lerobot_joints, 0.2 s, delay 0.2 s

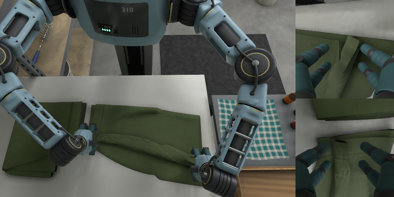R joints 93 18 -115 73 -64 82 44, 456 -96 42, -37 -2 -93, -93 -6 37, 51, tips 18 -33 131, 19 34 131, -19 33 131, -19 -33 131. L joints 94 41 -119 64 -68 85 22, 508 324 45, -31 -2 -95, 95 7 -31, 51, tips 18 34 131, 19 -34 131, -19 -33 131, -19 33 131. Torso joints 672. Base. Camera 598 148 790, -41 -5 -91, -10 99 0
{"right_j1.pos": 92.5, "right_j2.pos": 18.3, "right_j3.pos": -115.3, "right_j4.pos": 72.8, "right_j5.pos": -63.6, "right_j6.pos": 82.3, "right_j7.pos": 44.2, "right_grip.pos": 46, "right_thumb_x.pos": 18.4, "right_thumb_y.pos": -33.5, "right_thumb_z.pos": 131.0, "right_index_x.pos": 18.6, "right_index_y.pos": 33.6, "right_index_z.pos": 131.1, "right_middle_x.pos": -18.6, "right_middle_y.pos": 33.2, "right_middle_z.pos": 131.0, "right_ring_x.pos": -18.6, "right_ring_y.pos": -33.3, "right_ring_z.pos": 131.0, "left_j1.pos": 94.3, "left_j2.pos": 40.7, "left_j3.pos": -119.2, "left_j4.pos": 63.7, "left_j5.pos": -67.7, "left_j6.pos": 84.6, "left_j7.pos": 21.7, "left_grip.pos": 46, "left_thumb_x.pos": 18.2, "left_thumb_y.pos": 33.7, "left_thumb_z.pos": 131.1, "left_index_x.pos": 18.6, "left_index_y.pos": -33.6, "left_index_z.pos": 131.2, "left_middle_x.pos": -18.6, "left_middle_y.pos": -33.2, "left_middle_z.pos": 131.2, "left_ring_x.pos": -18.6, "left_ring_y.pos": 33.3, "left_ring_z.pos": 131.0, "t1.pos": 672.4, "forward.pos": 0.0, "left.pos": 0.0, "turn_left.pos": 0.0}

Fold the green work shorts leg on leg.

{"right_j1.pos": 93.8, "right_j2.pos": 19.6, "right_j3.pos": -115.7, "right_j4.pos": 76.1, "right_j5.pos": -65.9, "right_j6.pos": 79.3, "right_j7.pos": 46.2, "right_grip.pos": 45, "right_thumb_x.pos": 18.4, "right_thumb_y.pos": -33.8, "right_thumb_z.pos": 131.1, "right_index_x.pos": 18.6, "right_index_y.pos": 33.3, "right_index_z.pos": 131.1, "right_middle_x.pos": -18.6, "right_middle_y.pos": 33.8, "right_middle_z.pos": 131.1, "right_ring_x.pos": -18.6, "right_ring_y.pos": -33.3, "right_ring_z.pos": 131.0, "left_j1.pos": 94.9, "left_j2.pos": 41.8, "left_j3.pos": -119.2, "left_j4.pos": 65.7, "left_j5.pos": -69.0, "left_j6.pos": 82.4, "left_j7.pos": 22.7, "left_grip.pos": 45, "left_thumb_x.pos": 18.2, "left_thumb_y.pos": 33.5, "left_thumb_z.pos": 131.1, "left_index_x.pos": 18.6, "left_index_y.pos": -33.9, "left_index_z.pos": 130.7, "left_middle_x.pos": -18.6, "left_middle_y.pos": -33.8, "left_middle_z.pos": 131.0, "left_ring_x.pos": -18.6, "left_ring_y.pos": 33.2, "left_ring_z.pos": 131.1, "t1.pos": 672.3, "forward.pos": 0.1, "left.pos": 0.0, "turn_left.pos": 0.0}
